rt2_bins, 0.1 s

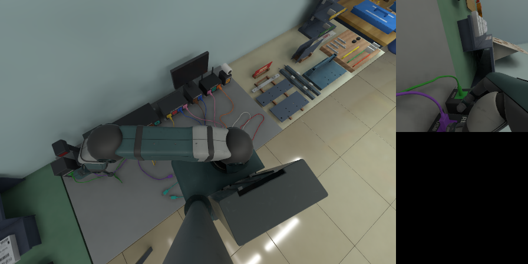R 345 647 72, 56 19 -81, -24 97 6, 13, tips 16 27 125, 15 66 126, 6 44 72. Base. Head -24 69. Camera -9 150 903, 33 -15 -93, -41 -91 0

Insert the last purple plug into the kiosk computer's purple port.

0 123 127 132 128 128 130 221 128 128 128 128 128 128 128 128 129 128 128 128 128 128
